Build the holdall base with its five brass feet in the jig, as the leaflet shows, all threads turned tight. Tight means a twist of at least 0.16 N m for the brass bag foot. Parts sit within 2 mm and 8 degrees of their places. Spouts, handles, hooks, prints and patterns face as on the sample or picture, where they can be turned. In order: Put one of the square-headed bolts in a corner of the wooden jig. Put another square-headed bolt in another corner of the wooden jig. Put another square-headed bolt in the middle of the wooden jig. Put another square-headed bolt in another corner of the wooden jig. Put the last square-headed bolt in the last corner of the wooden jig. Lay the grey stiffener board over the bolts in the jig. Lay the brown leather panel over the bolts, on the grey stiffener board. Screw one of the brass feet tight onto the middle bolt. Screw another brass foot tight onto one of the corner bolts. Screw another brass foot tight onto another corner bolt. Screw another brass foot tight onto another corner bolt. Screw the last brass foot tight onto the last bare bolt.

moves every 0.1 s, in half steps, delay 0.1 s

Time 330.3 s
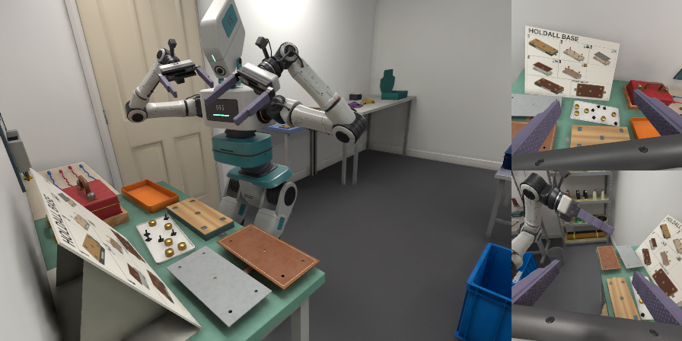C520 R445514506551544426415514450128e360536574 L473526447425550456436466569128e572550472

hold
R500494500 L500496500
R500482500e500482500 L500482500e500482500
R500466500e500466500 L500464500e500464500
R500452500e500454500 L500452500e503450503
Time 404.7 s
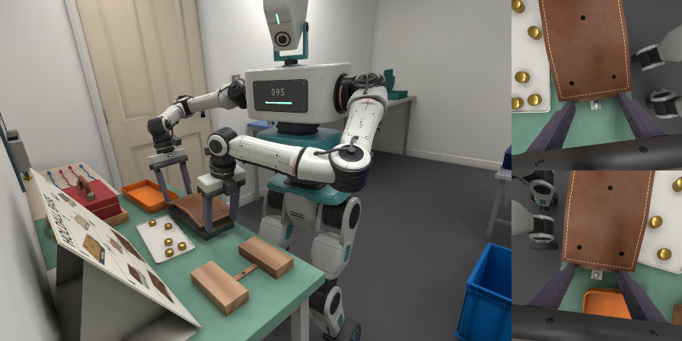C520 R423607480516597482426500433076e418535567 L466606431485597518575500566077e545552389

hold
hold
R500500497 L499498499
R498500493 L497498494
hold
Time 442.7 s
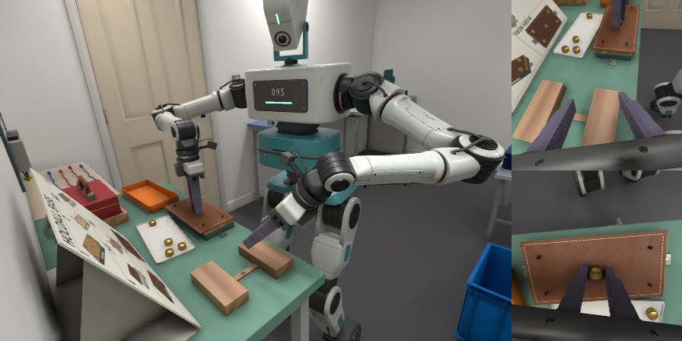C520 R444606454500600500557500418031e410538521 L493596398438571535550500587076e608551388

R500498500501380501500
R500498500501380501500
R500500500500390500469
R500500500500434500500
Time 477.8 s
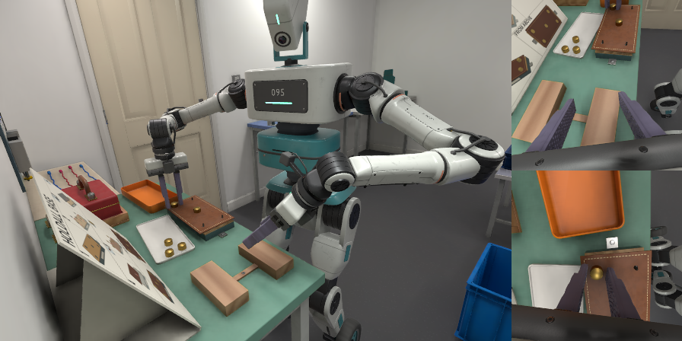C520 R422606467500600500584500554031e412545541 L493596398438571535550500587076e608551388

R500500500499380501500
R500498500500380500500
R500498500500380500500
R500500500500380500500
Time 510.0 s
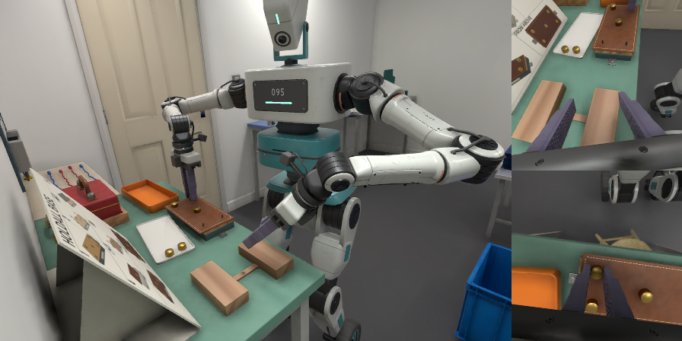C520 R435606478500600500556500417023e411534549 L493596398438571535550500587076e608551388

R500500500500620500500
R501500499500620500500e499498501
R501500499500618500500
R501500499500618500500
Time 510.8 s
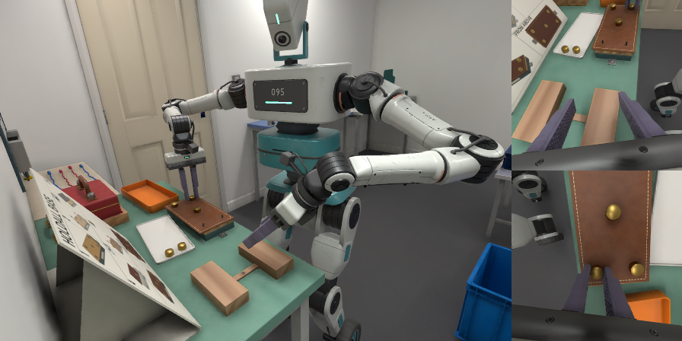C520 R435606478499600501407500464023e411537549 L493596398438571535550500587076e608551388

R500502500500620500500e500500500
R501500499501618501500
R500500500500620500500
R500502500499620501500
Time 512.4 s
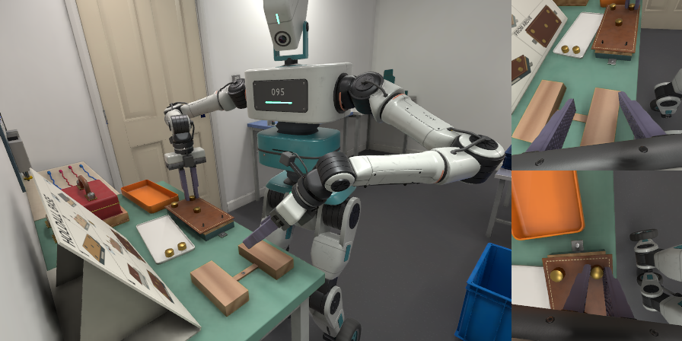C520 R435606478500600500588500548023e413541550 L493596398438571535550500587076e608551388

R500502500500476500508
R500502500500438500500
R499502501500400500500
R499502501500382500500e497488500
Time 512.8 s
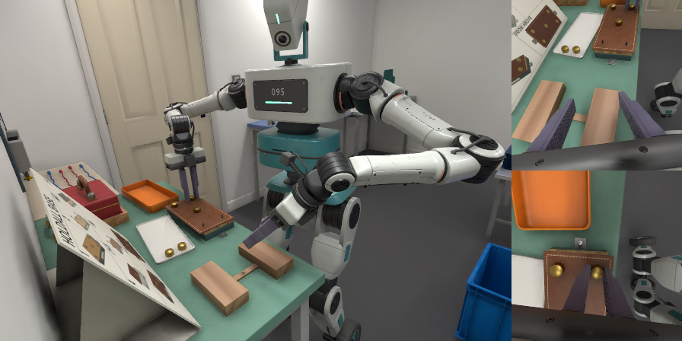C520 R435606478500600500575500566027e413540549 L493596398438571535550500587076e608551388

R500500500500380500500
R500498500500380500500
R500498500500380500500
R500500500500380500500
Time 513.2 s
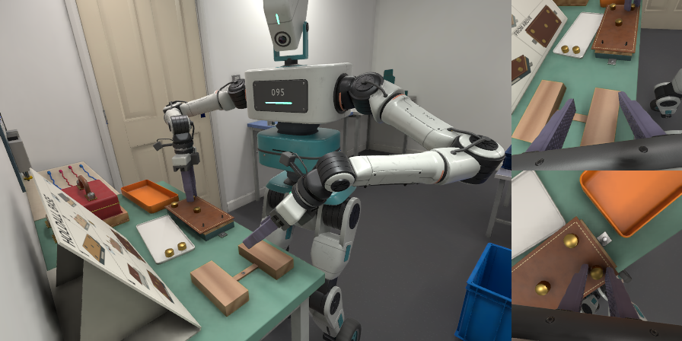C520 R435606478500600500496500600031e412539549 L493596398438571535550500587076e608551388

R500500500500380500500
R500500500500380500500
R500500500500380500500e497488500
R500500500500380500500
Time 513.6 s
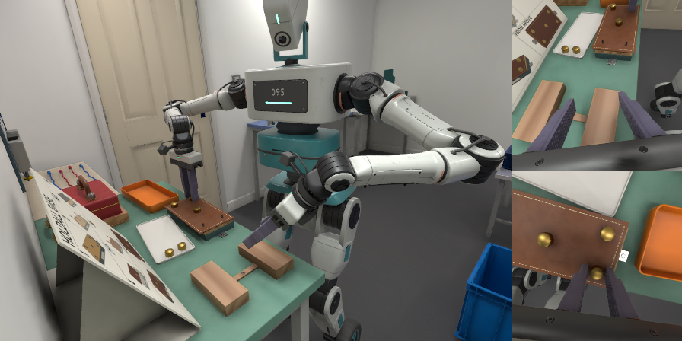C520 R435606478500600500419500559031e412538549 L493596398438571535550500587076e608551388

R500498500501380499500
R500500500501380499500
R500500500500380500500
R500500500500380500500
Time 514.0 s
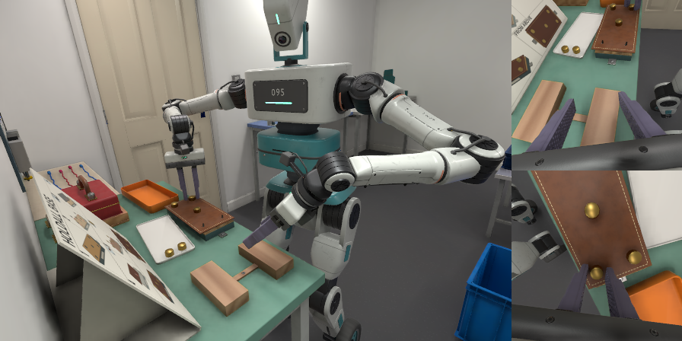C520 R435606478500600501404500473031e411536549 L493596398438571535550500587076e608551388

R500500500500380500500
R500500500499380499500
R500500500500380500500e499490499
R500500500500380500500
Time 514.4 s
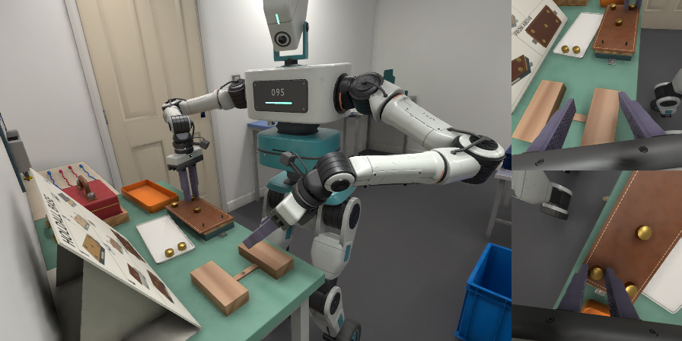C520 R435606478500600500461500408031e411536549 L493596398438571535550500587076e609551388

R501500499501380499500
R500500500501380499500
R500500500500380500500
R499500501500380500500
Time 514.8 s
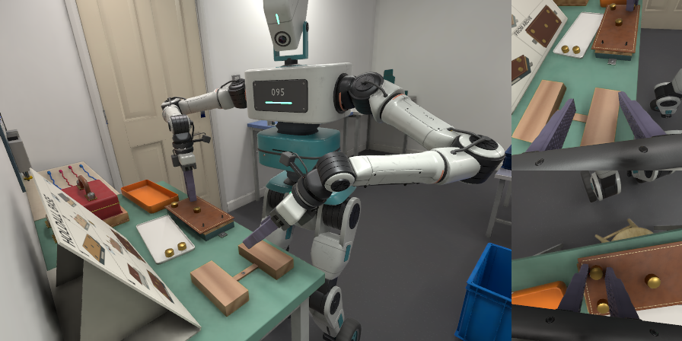C520 R435606478500600500548500413031e411535549 L493596398438571535550500587076e609551388

R500498500500380500500e497488500
R500498500500380500500
R500500500500390500485
R500502500500434500500
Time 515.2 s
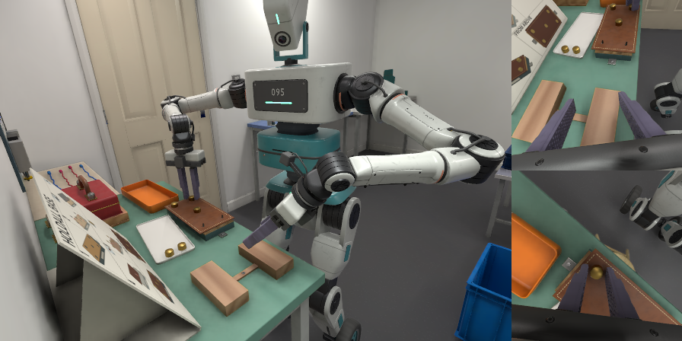C520 R435606478500600500599500484031e411533549 L493596398438571535550500587076e609551388

R500500500500482500500
R500500500500506500500
R500500500500520500500
R500500500500558500500
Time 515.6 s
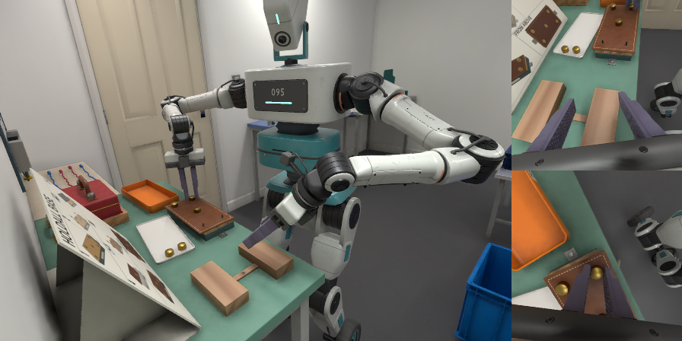C520 R435606478500600500599500510023e411533549 L493596398438571535550500587076e608551388

R500500500500598500490
R500500500500616500500
R500500500500618500500
R500500500500618500500
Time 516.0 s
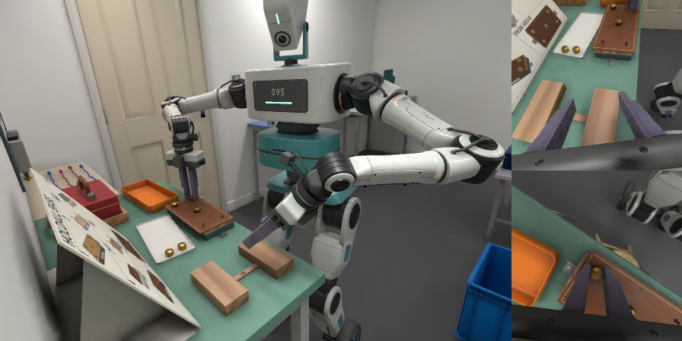C520 R435606478500600500587500450023e411534549 L493596398438571535550500587076e608551388

R500500500500620500500e500498500
R500500500500620500500
R500500500500618500500
R500500500500618500500
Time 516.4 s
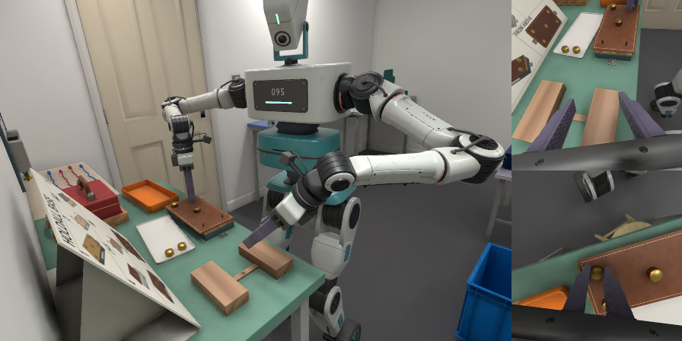C520 R435606478500600500516500401023e411534549 L493596398438571535550500587076e608551388

R500500500500620500500
R500500500500620500500
R500500500500620500500
R500500500500620500500
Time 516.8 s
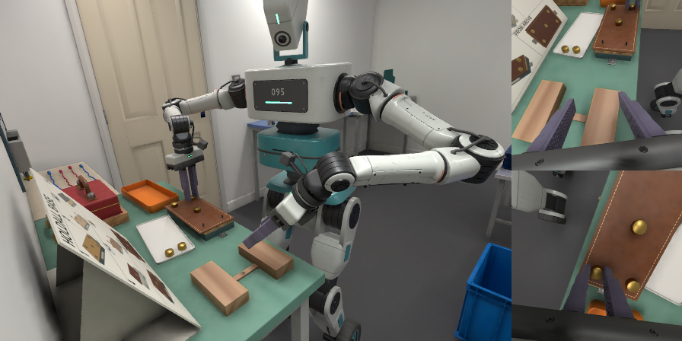C520 R435606478500600500433500426023e411536549 L493596398438571535550500587076e609551388

R500500500500620500500e500500497
R500500500500620500500
R500500500500620500500
R500502500500620500500
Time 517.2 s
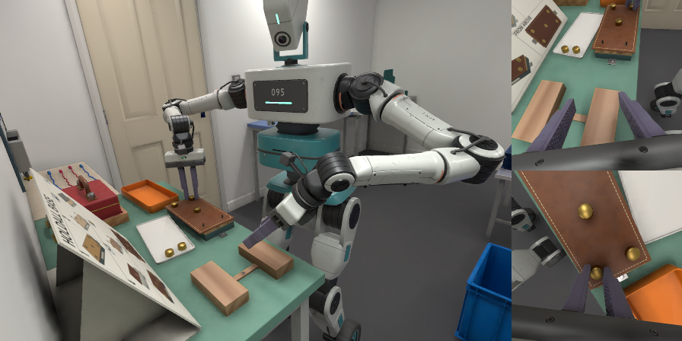C520 R435606478500600500400500505023e412537549 L493596398439571535550500587076e608551388

R500502500500622500500
R500502500500622500500
R500500500500620500500e501502496
R500500500500620500500
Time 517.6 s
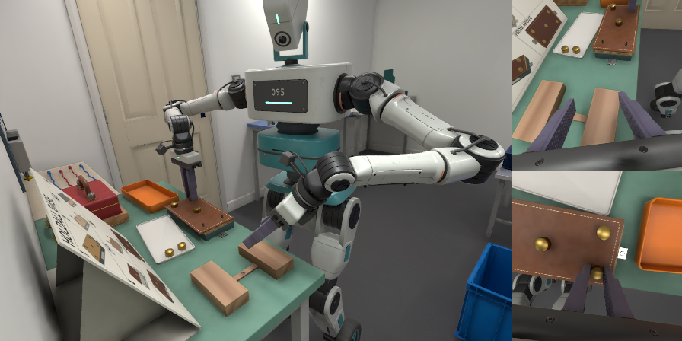C520 R435606478500600500441500581023e412538550 L493596398438571535550500587076e608551388

R500500500500614500500
R500500500500572500500
hold
hold
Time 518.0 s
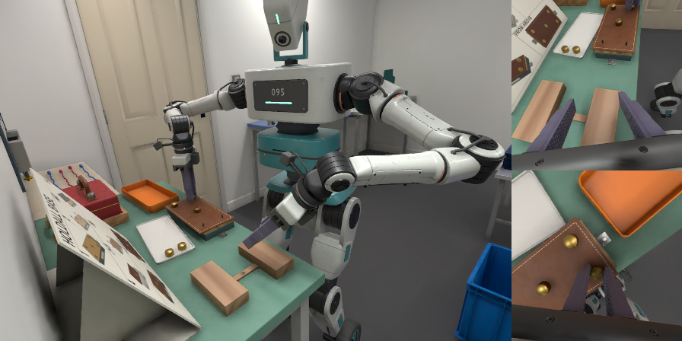C520 R435606478500600500511500599023e412539550 L493596398438571535550500587076e609551388

hold
R500500500500536500500
R500500500500572500500
R501500499500584500500
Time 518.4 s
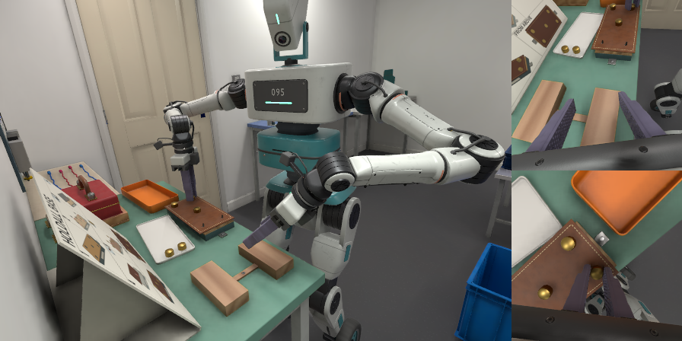C520 R435606478500600500523500597023e412539550 L493596398438571535550500587076e609551388

R500500500500584500500
R500500500500586500500e500498497
R500500500500580500500e501504499
R500500500500550500500
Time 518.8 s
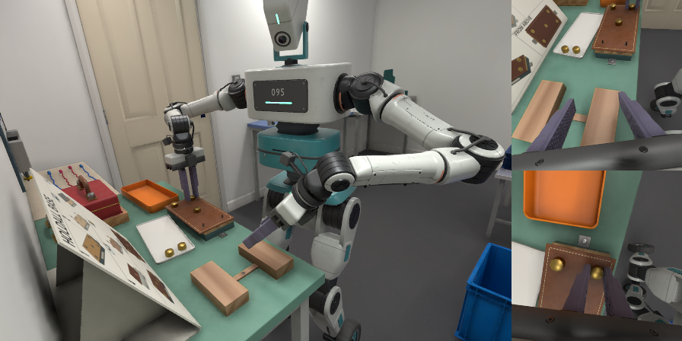C520 R435606478500600500576500565023e412540550 L493596398438571535550500587076e609551388

hold
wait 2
R500500500500502500511
hold
hold
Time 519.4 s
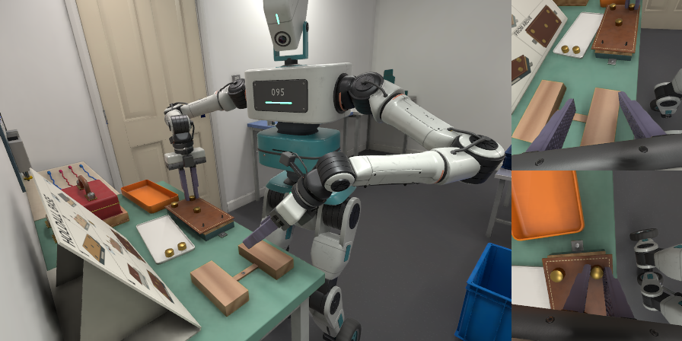C520 R435606478500600500588500548023e413541550 L493596398438571535550500587076e609551388

hold
hold
hold
R500494500500486500500
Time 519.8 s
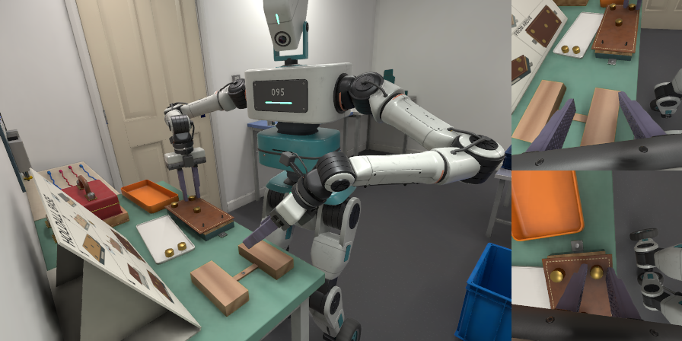C520 R435606478500600500588500547034e413541550 L493596398438571535550500587076e608551388

R500480500500464500500
R501472482500438500500
R506474453500418500500
R506482426500408500500
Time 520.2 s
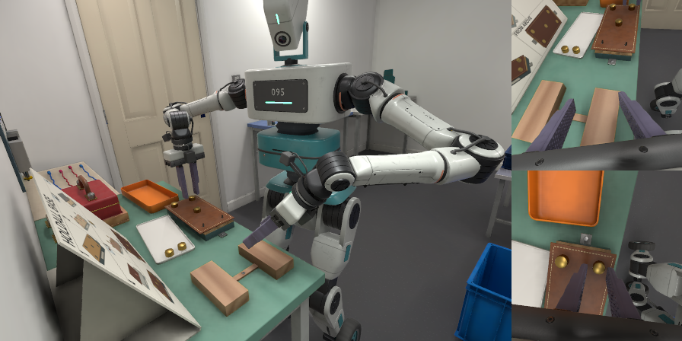C520 R435602475500600500567500574034e412540548 L493596399438571535550500587076e608551388

R510492411500404500500
R511500403500402500500
R510500402500402500500
R510500402499404501500
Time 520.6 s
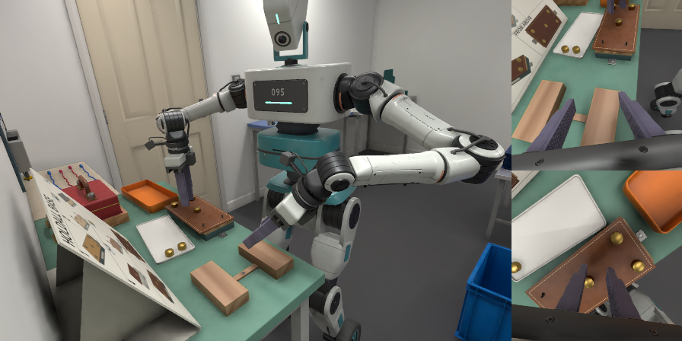C520 R437600456501600501501499600034e411544528 L493596398439571535550500587076e608551388

R510500402499404501500
R510502402497404500500
R508502401497402500500
R507502405497402500500
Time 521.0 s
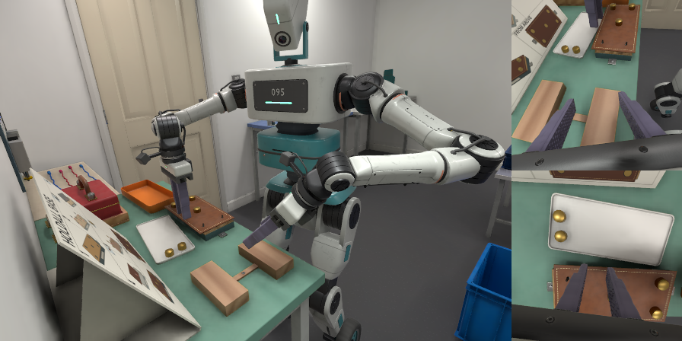C520 R439600434500600501435499576034e414543507 L493596398439571535549500587076e608551388

R508502412497404500500
R506502426497412500500
R504502446497428500500
R500502470497452500500
